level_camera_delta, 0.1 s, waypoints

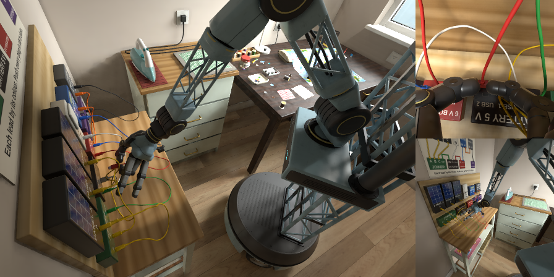R -266 669 426, -70 67 -27, 40 5 -91, 8, tips 0 -19 158, 30 126 155, 0 12 160, -30 122 159. Base. Camera 1519, 8 75 66, 99 -10 0

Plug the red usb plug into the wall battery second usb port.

R488489490501500500492t500507496i500500500m500489494r500501500 B500500500
